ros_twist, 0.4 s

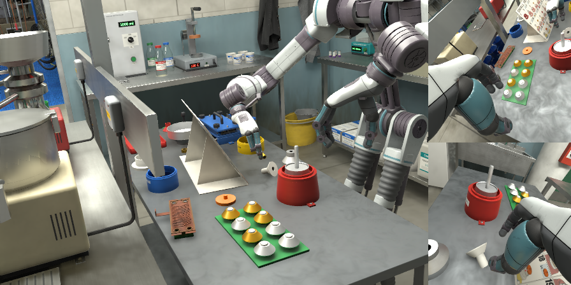R 528 -48 100, -20 18 -96, 38 92 9, 31, tips 21 23 153, 21 93 155, 8 55 93. L 603 556 340, 0 0 -100, -64 77 0, 69, tips 21 -13 153, 34 -103 154, 9 -103 154. Base. Camera 1265 1349 716, -35 -88 -34, -91 40 -9

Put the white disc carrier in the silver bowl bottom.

right_twist: {linear: {x: -0.007, y: -0.019, z: -0.044}, angular: {x: 0.11, y: 0.25, z: -0.59}}
right_gripper: {position: 0.025}
right_thumb: {thumb_x: 0.002, thumb_y: 0.022, thumb_z: -0.001}
right_index: {index_x: 0.002, index_y: -0.022, index_z: -0.001}
right_middle: {middle_x: 0.000, middle_y: 0.000, middle_z: 0.000}
left_twist: {linear: {x: 0.000, y: 0.000, z: 0.000}, angular: {x: 0.00, y: 0.00, z: 0.00}}
left_gripper: {position: 0.069}
left_thumb: {thumb_x: 0.000, thumb_y: 0.000, thumb_z: 0.000}
left_index: {index_x: 0.000, index_y: 0.000, index_z: 0.000}
left_middle: {middle_x: 0.000, middle_y: 0.000, middle_z: 0.000}
cmd_vel: {linear: {x: 0.000, y: 0.000}, angular: {z: 0.000}}
